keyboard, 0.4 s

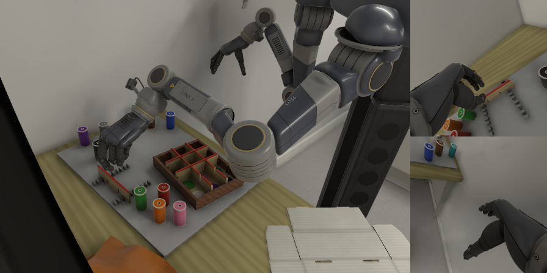R 115 516 1184, 0 100 0, -100 0 5, 96, tips 15 -12 123, 21 106 124, 4 106 125, -13 107 122, -28 104 102. L -200 534 635, -14 98 -14, 72 20 67, 13, tips 15 -33 124, 24 -61 125, 7 -61 125, -10 -40 66, -21 -39 59. Base. Camera 627, 3 57 82, 100 -5 0

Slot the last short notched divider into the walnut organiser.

L> a7 f28 s2 q2
